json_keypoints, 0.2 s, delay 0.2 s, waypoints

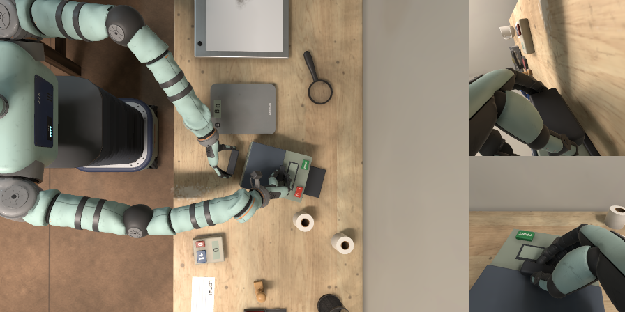R 796 -173 92, 22 62 -75, 91 -40 -7, 11, tips 13 28 103, 18 50 104, 3 54 104. L 638 -134 46, 74 -18 -64, 24 97 0, 74, tips 13 3 105, 17 -84 105, 3 -84 105. Camera 612 -124 1048, 4 1 -100, 100 0 4
{"right": {"points": [769.3, -247.5, 182.7, 781.3, -167.0, 93.2, 809.8, -179.6, 91.1], "thumb": [13.1, 28.1, 103.0], "index": [17.8, 50.5, 104.1], "middle": [3.2, 53.6, 104.0]}, "left": {"points": [549.3, -111.6, 123.6, 649.6, -88.0, 46.2, 627.1, -179.3, 46.4], "thumb": [12.7, 2.6, 104.7], "index": [17.1, -83.7, 105.0], "middle": [3.4, -84.2, 105.4]}}

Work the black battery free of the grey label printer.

{"right": {"points": [770.7, -247.1, 178.3, 786.3, -169.2, 87.8, 804.6, -177.2, 86.3], "thumb": [16.2, 52.3, 92.0], "index": [16.6, 35.7, 97.0], "middle": [3.8, 45.7, 101.0]}, "left": {"points": [549.5, -112.6, 126.6, 647.5, -95.0, 48.8, 629.3, -172.2, 48.7], "thumb": [15.7, -43.0, 98.6], "index": [16.4, -50.5, 104.1], "middle": [3.2, -65.9, 104.1]}}
